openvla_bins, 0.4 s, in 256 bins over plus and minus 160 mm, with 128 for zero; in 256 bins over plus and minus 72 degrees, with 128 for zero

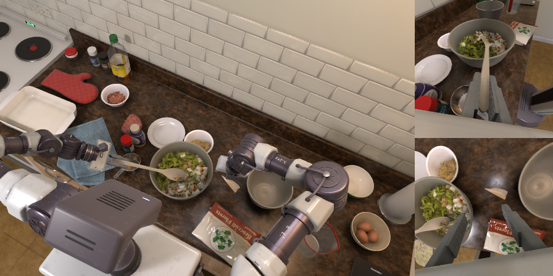R 76 128 1139, -12 26 96, 96 26 5, 70. L -306 101 1164, 80 31 51, -18 94 -29, 14. Camera 1223, 6 -51 -86

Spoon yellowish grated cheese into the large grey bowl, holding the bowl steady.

129 128 128 128 128 128 172 128 128 128 128 128 128 1
